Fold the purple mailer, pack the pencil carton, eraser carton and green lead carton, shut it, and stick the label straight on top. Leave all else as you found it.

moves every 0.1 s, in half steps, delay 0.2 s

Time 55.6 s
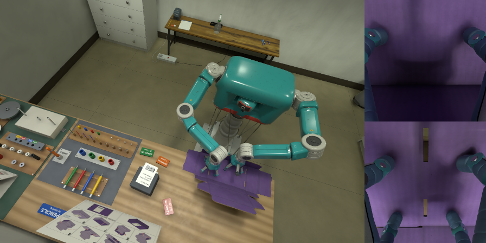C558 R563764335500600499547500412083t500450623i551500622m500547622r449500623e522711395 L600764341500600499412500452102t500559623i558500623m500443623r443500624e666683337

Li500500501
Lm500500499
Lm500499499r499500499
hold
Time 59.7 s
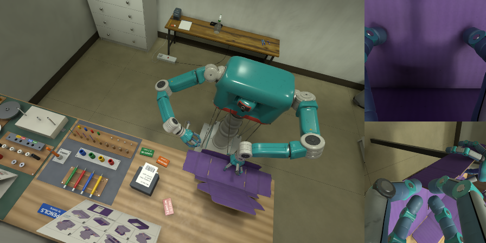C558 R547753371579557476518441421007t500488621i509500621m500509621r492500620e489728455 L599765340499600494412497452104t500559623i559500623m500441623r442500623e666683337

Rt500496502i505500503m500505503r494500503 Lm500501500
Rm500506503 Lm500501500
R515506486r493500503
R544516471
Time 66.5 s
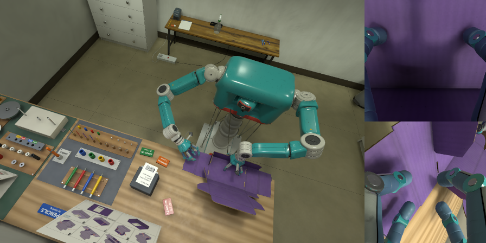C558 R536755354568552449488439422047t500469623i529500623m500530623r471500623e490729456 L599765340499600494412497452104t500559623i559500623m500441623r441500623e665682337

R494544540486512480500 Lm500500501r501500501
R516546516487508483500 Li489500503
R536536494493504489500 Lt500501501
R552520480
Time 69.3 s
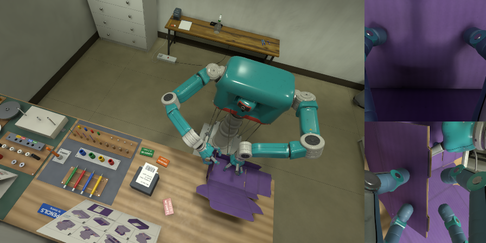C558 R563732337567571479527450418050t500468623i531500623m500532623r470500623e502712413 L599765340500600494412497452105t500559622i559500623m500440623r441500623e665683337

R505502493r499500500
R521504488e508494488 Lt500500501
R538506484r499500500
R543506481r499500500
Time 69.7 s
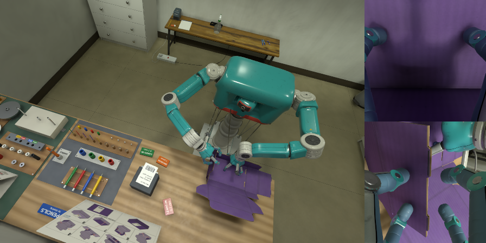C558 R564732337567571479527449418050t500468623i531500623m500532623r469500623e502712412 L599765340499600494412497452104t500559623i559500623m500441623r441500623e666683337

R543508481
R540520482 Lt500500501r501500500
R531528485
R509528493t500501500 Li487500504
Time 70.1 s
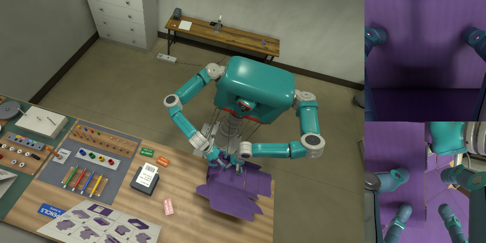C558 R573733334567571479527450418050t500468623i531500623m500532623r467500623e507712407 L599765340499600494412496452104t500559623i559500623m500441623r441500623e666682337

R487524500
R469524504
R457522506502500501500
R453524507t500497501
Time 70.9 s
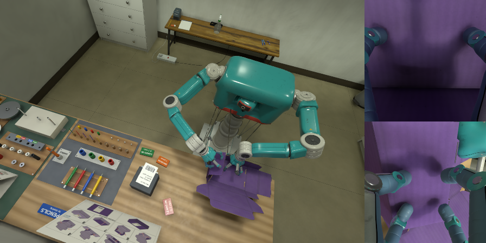C558 R565742336565573479529451418048t500470623i531500623m500532623r470500623e503716412 L599765340499600494412496452104t500559623i559500624m500441623r442500623e665682337

R490554499500500494500r497500501 Lr499500500
R493550502498498482500t500501500r493500503
R492534499496500475500r496500501
R489532500495500477500i497500500r499500500
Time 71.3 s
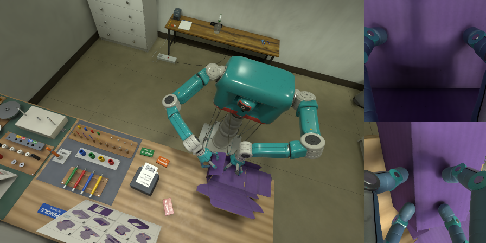C558 R562749337566572479528451418053t500466624i534500623m500532623r470500623e503721415 L599765340499600494412496452104t500559623i559500623m500441623r441500623e665682337

R492532499496500482500i495500500m500497500r501500500 Lt500499500
R494534498499500491500i494500499 Lr500500501
R494534498i492500499m500494500
R496538499503500503500i490500499e501506503 Lr501500501
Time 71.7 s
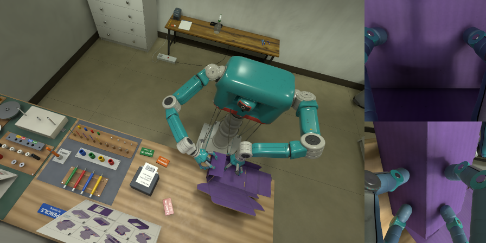C558 R562751337577558476519442421054t500468623i537500624m500536624r468500623e503727419 L599765340499600494412496452104t500559623i559500623m500441623r441500623e665683337

R496540499i488500498m500492499
R496538499505498504500i487500498m500491499
Ri485500498m500489499 Lt500499500r501500500
Ri484500497m500488498
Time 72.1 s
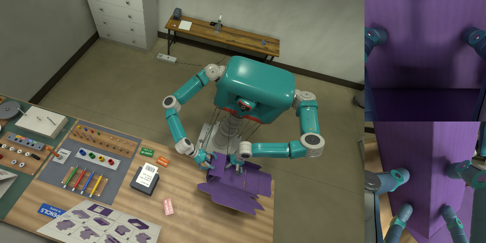C558 R561752337579556475518441422056t500468623i539500624m500537624r468500623e503728420 L599765340499600494412496452104t500559623i559500623m500441623r441500624e665683337

Ri482500497m500487498
Ri481500496m500486497
Ri480500496m500484497 L504534501t500502501i491500503m500497500r497500500
Ri479500495m500483496 L506526506t500503501r496500499
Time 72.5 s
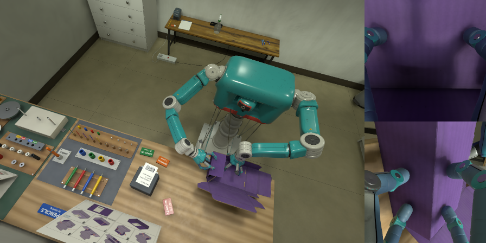C558 R561752337579556475518440422056t500468623i539500624m500537624r468500623e503728420 L599765340500600494412497452104t500559623i559500623m500441623r442500624e665683337

Ri477500495m500482496 L507514511i492500503m500497500r496500499
Ri476500494m500481495 L508502513t500502501m500498500
R498532499i475500494m500480495 L508494513i491500502m500499500r499500500
Ri473500493 Li493500501
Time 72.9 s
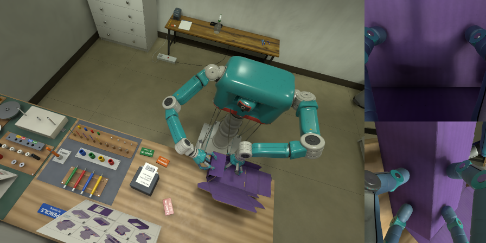C558 R561752337579556476518440422056t500468623i539500624m500537624r469500623e503728420 L599765341500600496412498453110t500562623i560500624m500438623r438500623e666682337

Ri472500492m500478494 L501500503t500499500i500500499
Ri471500492r499500500 Lt500499499i507500498r501500500
Ri470500491m500477493 Li508500498m500501500
Ri469500490m500476492
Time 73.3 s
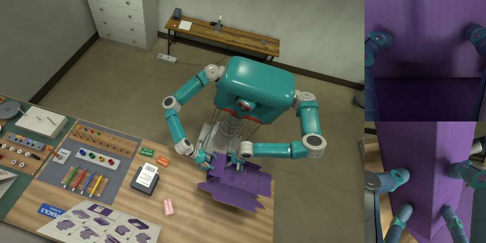C558 R561752337579556476518440422056t500468623i539500624m500537624r468500623e503728420 L600764343500600499412500453110t500562624i554500625m500438623r437500623e667682336

Ri468500490m500475492 Li504500499
Ri467500489m500474492 L499490497t500493500i496500499m500505500r507500500
Ri466500488m500473491r500500501 L498456499t500487500i489500500m500512500r513500500e505468504
Ri466500488 L503424499i488500500m500512500r513500500
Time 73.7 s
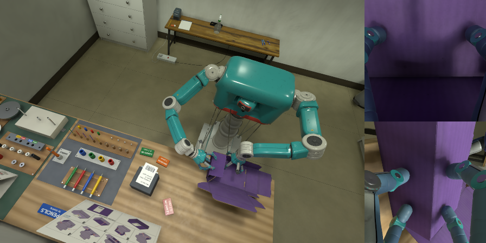C558 R561752337579556476518440422055t500468623i538500624m500537624r468500623e503728420 L600764343500600500412500453109t500561623i561500623m500439623r439500623e667682336

Ri465500487m500472490 L510412495501502504500t500493500i488500500m500512500r513500500
Ri465500486m500472490 L526418486500506513500t500497500i488500500m500512500r513500500
Ri464500486m500472490 L554436466496512528500t500497500i488500500m500512500r512500500
Ri464500485m500472490 L578450449494516540500t500495500i488500500m500512500r512500500
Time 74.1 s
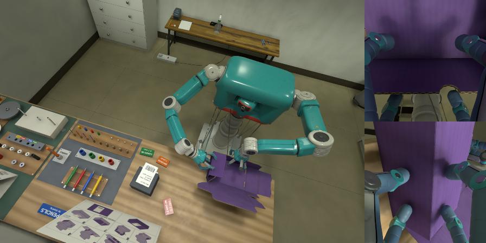C558 R561752337579556476518441421054t500468623i537500624m500535623r468500623e503728420 L602748343497600500411498454083t500549623i547500623m500452623r454500623e675672337

Rm500472490 L590460443493518544500t500492500i493500500m500510500r505500500
Ri464500485r501500501 L588462442492518546500t500489500i495500500m500505500r505500500
Ri465500484 L585466439490518545500t500488500i496500500m500504500r503500500
Ri465500484m500472490r502500501 L577472432488518547500t500496499i491500498m500509498r509500498
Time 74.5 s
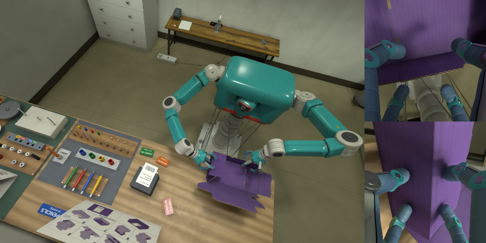C558 R561752337579556476517441421052t500468623i534500624m500533623r467500623e503728420 L617737333468595498411469465063t500542623i535500623m500465623r465500623e710672338

Rm500473489r502500500 L556486420479516548500t500500499i499500500m500501500r501500500e603532545
Ri465500484m500473489r503500500 L533500408470510549500t500495499i494500499m500506499r506500499
L514512401464506547500t500485496i484500494m500516494r515500495
L503518401463504544500t500497501i502500501m500498501r498500501
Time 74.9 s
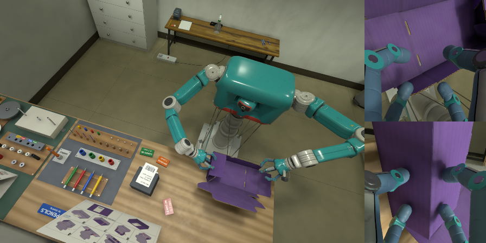C558 R561751337579556475517441421051t500468623i533500623m500532623r467500624e503728420 L631732317436577493425436481052t500535623i530500623m500470623r470500622e733679346

L497520401463504544500i506500502
Rr504500500 L495520401464504542500t500506502i510500503m500490503
Rm500474490 L497522401462504542500
Ri466500484r505500499 L497522408464504542500
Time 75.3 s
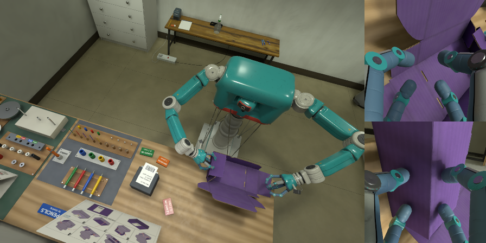C558 R561751337579556475517441421050t500468623i532500623m500531623r467500624e503728420 L630734296414547478451413503045t500530623i529500623m500471623r471500623e736700346

L482518430473510541500
L467514456483518536500
Ri466500484r505500499 L471506479492514523500
Rm500475491
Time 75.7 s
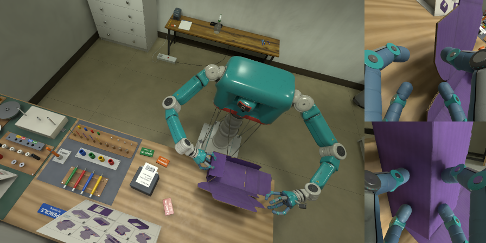C558 R561751337579556475517441421049t500468623i532500623m500531623r467500623e503728420 L627737280403513478481405524049t500531623i532500623m500469623r469500623e722731348

Rr505500499 L497500497
Rr506500499
Rm500476491 L496500499t500496500i496500500m500505500r505500500
L488498504501506503500t500495500i495500500
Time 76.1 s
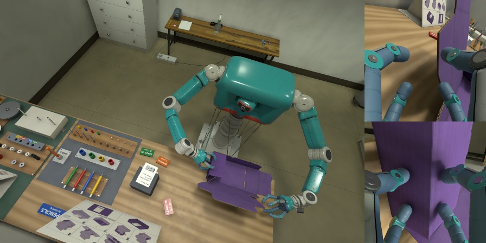C558 R561751337579556475517440422049t500468623i531500623m500530623r467500623e503728420 L625738279402506482489404527049t500531623i532500623m500469623r468500623e719733348

L476496508502512507500i495500500m500506500r505500500
Ri467500485m500476492 L469496510501514509500t500495500i495500500m500506500r506500500
Rm500477492r507500499 L467498509501516509500t500495500i495500500m500506500r505500500
L466500507503516510500t500495500i495500500m500506500r506500500
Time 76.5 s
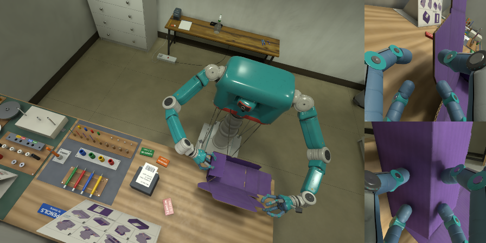C558 R561751337579556475517440422049t500468623i531500623m500530623r467500623e503728420 L621737280401503487493404527039t500527623i527500623m500474623r473500623e715734347

L468502506504514508500t500495500i495500500m500506500r506500500
L480502503502510505500t500495500i495500500m500506500r506500500
Rm500478492 Lt500495500i495500500m500506500r506500500
Rr508500499 Lt500495500i495500500m500506500r506500500
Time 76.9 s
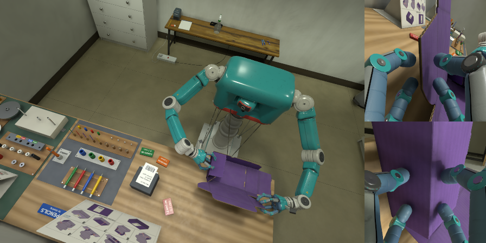C558 R561751337579556475517440422049t500468623i531500623m500530623r467500623e503728420 L615737283400497498502403526026t500520623i522500623m500480624r480500624e707735345

Lt500495500i494500500m500506500r506500500
Ri468500486m500478493 L499500496t500495500i494500499m500506499r506500499
Lt500495500i494500499m500507499r506500499
Rm500479493 Lt500495500i495500500m500506500r506500500
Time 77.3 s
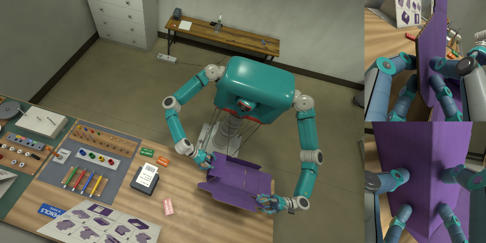C558 R561751337579556475517440422049t500468623i531500623m500530623r467500623e503728420 L615737283400496499503403526014t500514623i516500624m500487624r486500624e707735345

Lt500495500i495500500m500503500r501500500
Rr509500499 Lt500495500i501500500m500500499
R497536501m500480493 L498500499498500499500t500497498i493500497m500508496r509500496
R496530501 L502496511488508498500t500489493i481500489m500521488r521500488
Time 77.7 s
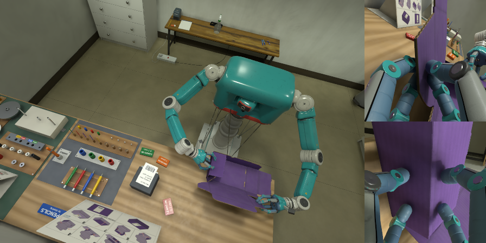C558 R561751337579556475517440422049t500468623i531500623m500530623r467500623e503728420 L615737283400497499503403526005t500509624i512500624m500490624r488500624e707735345

R496522499505500510500r509500498 L507490522477514498500t500482487i471500480m500531478r529500479
R499516497508500520500 L509488529473518499500t500480485i470500476m500532474r532500475
R503510499510498531500i472500487m500484494 L510488531471518498500t500481486i472500478m500530475
R504508499513498536500i475500489m500487495 L510488531471518498500i473500479
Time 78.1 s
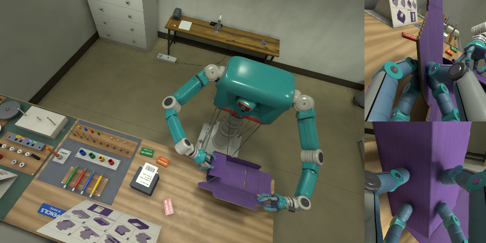C558 R561751336578558476519442421045t500468623i527500622m500527622r470500623e503726418 L615735286400497506505407536000t500507622i509500622m500493623r491500623e708734345

R504506499512500538500i479500491m500491497r504500499 L510490531471518498500m500530476r530500476
R504504499510500538500i484500493m500495499r503500500 L511492534470518500500
R505504498511500536500i488500495m500500501r502500500 L511494534470516502500
R505502498511500534500i493500498m500504502r500500499 L510498531471514504500
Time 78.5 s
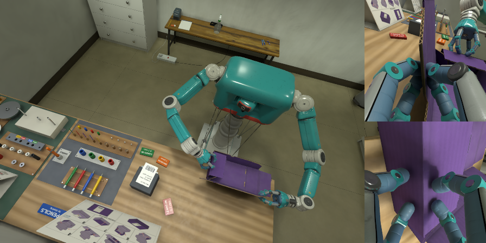C558 R562749336562576481531454417036t500468623i517500618m500518619r473500622e504716412 L618732293402500519511417554000t500506622i508500622m500493623r492500623e710733345

R507500498509500533500i500500501m500507503r499500500 L510500531470512506500
R504500499505500521500i510500505m500511504r496500500 L510502531469512508500
Ri518500507m500514505r495500501 L509502529472512507500
R499504502501500503500i521500507m500515505 L506502519482508502500
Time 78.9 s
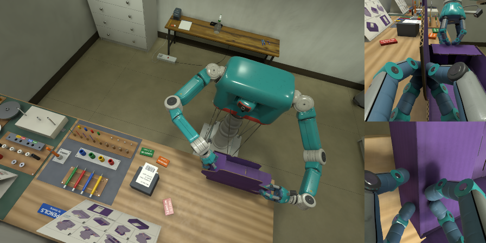C558 R563748336543589487540468414035t500468623i510500616m500517618r473500622e507709406 L620731300404500528520431570000t500506622i508500622m500493623r492500623e712735346

Ri522500506m500514504
R501506503i520500505m500511503
Ri517500503m500507501
Ri513500502
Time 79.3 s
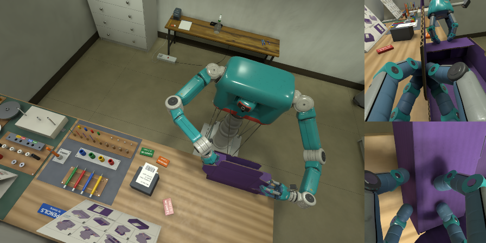C558 R563748335542590487541468414051t500468623i527500622m500532624r469500623e507709406 L621731303405500532525440576000t500507622i508500622m500493623r492500623e712735347

Ri506500501
R504506501504500508500i495500499m500501500 Li474500480
R506514502507500522500i492500499
R508520501510500531500i492500499m500499501
